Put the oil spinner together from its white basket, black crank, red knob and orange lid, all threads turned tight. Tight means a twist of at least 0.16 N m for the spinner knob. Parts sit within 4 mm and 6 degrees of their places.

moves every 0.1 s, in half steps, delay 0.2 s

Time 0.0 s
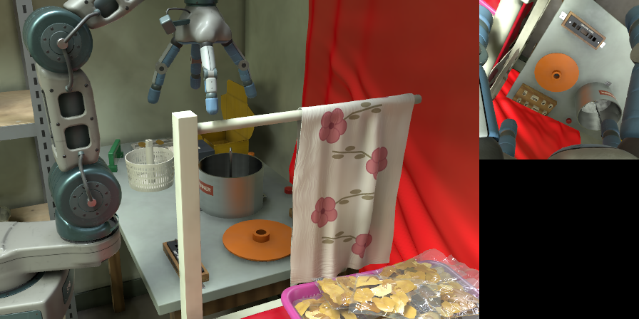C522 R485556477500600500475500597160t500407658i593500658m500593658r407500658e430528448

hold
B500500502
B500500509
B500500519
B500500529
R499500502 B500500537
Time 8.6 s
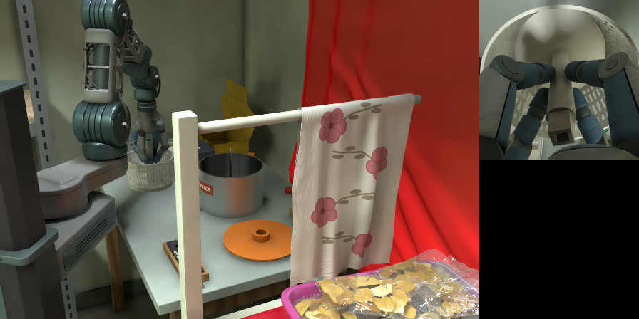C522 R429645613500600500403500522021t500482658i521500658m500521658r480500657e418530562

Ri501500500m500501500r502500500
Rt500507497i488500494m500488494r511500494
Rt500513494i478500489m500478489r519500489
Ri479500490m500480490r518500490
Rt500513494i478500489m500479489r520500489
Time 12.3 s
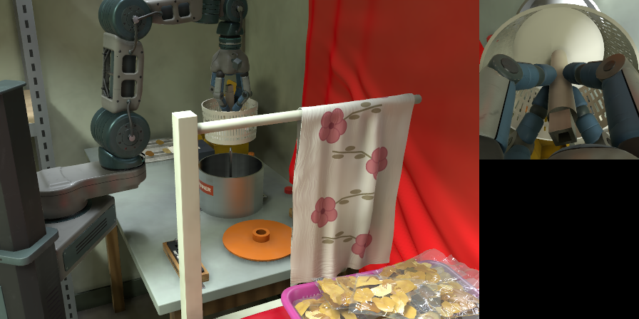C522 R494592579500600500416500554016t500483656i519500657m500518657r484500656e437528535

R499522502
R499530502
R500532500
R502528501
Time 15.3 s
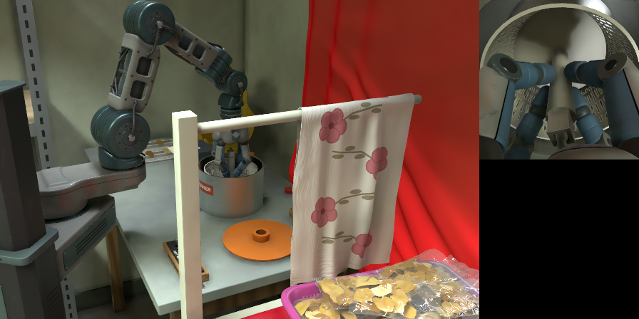C522 R495640579501600500418500558021t500481656i522500657m500521657r482500657e448532544

R498500499t500492501i508500500m500508500
Ri503500500
R500498500
R500484500i499500500
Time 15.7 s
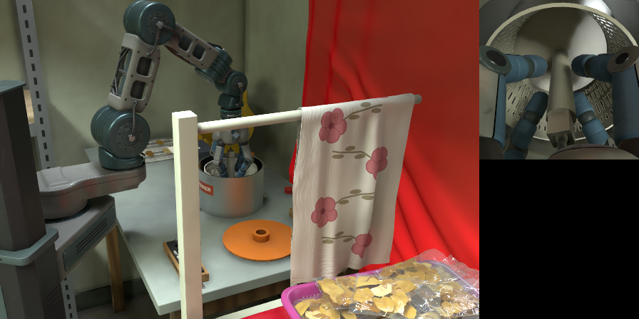C522 R495640579501600500418500558043t500469657i532500657m500531657r469500657e448532544

R500466500
R500438500
R500416500
R500400500
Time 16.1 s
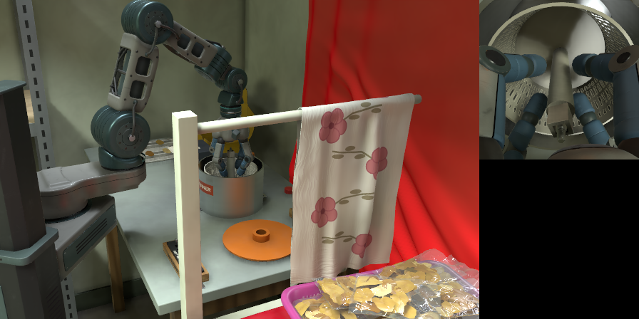C522 R495635579501600500418500558044t500469657i532500657m500532657r468500657e445531542

R501396496t500493500i506500500m500506500r494500500
R510406473t500490500i510500500m500510500r490500500
R521424446
R532454421
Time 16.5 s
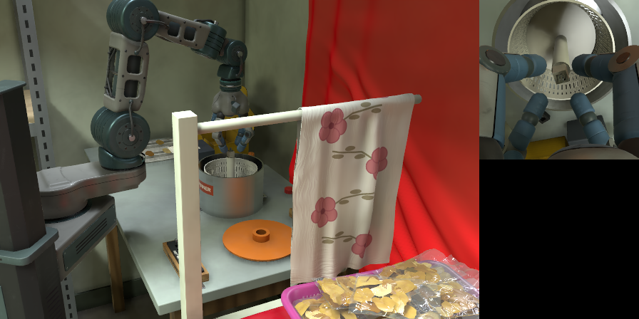C522 R495614578501600500418501557049t500466657i534500657m500534657r466500657e438529536

R536482405
R540498397
R541500396499500502500
R540500397
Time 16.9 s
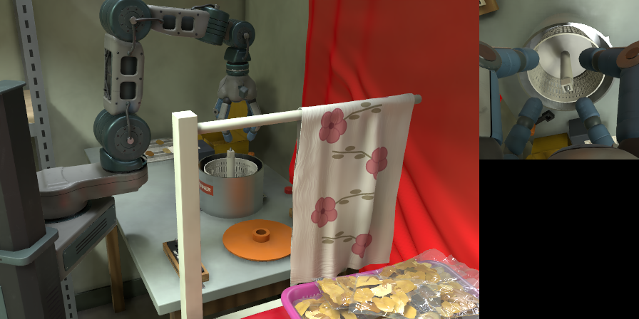C522 R502606561501600500418500557063t500459657i541500657m500541657r458500657e439528527

R538504399500498500500
R539520402
R536538409
R527564428
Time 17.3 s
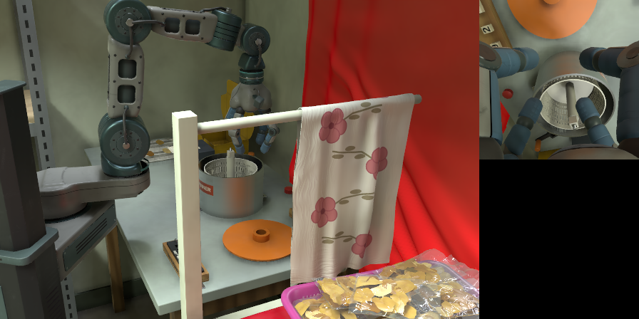C522 R510607539500600501418500557064t500459657i541500657m500541657r458500657e443528519

R518586449498498499500
R510600473
R504606491
R500604500
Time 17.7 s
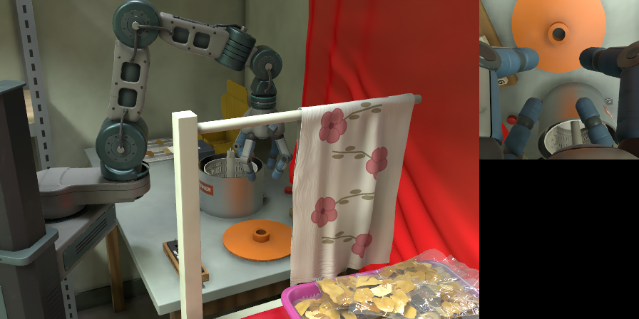C522 R516622525500600500417500556064t500459657i542500657m500541657r458500657e451530516

R499594502
R499570502
R499544502
R499522502
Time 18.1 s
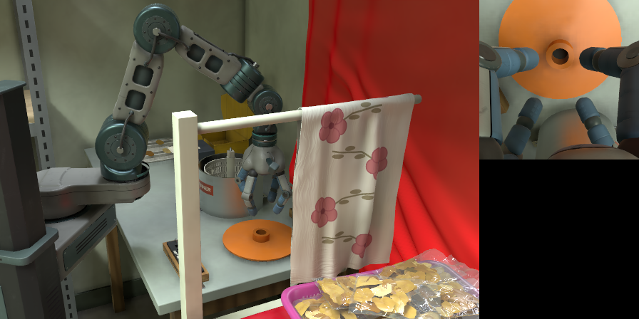C522 R516643524500600500417500556064t500459657i542500657m500542657r458500657e461533517

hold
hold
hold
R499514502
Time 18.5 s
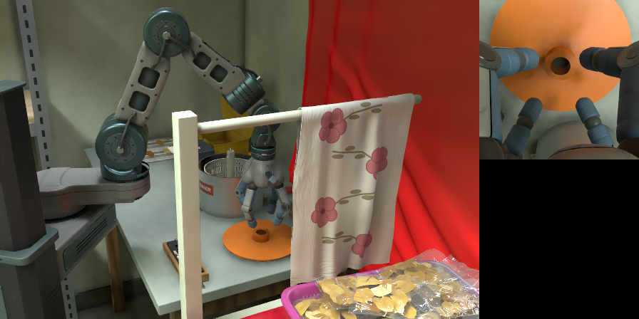C522 R516647525500600500417500556064t500459657i542500657m500542657r458500657e462534517

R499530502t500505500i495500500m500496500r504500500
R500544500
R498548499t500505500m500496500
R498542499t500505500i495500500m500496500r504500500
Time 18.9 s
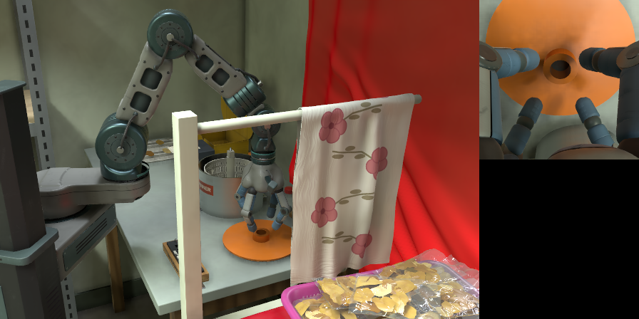C522 R516653525500600500417500556058t500462657i539500657m500539657r461500657e466536518

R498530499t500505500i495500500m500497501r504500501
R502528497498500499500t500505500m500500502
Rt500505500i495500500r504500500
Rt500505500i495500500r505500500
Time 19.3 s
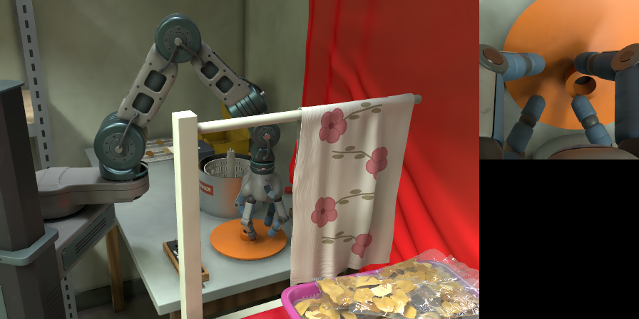C522 R515656525498600502417498555046t500468657i533500657m500533654r465500658e469537518

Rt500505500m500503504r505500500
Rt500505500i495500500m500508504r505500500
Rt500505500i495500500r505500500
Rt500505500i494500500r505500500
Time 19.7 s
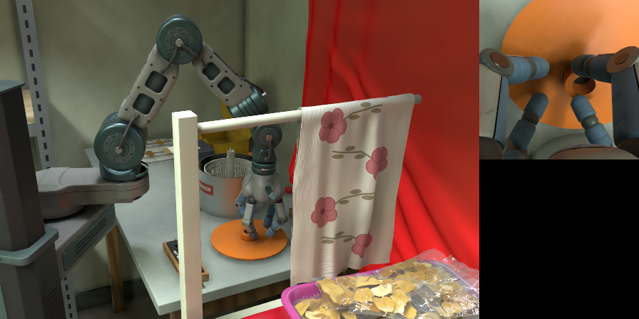C522 R515657525498600502417497555040t500474657i530500658m500533653r470500658e470538517

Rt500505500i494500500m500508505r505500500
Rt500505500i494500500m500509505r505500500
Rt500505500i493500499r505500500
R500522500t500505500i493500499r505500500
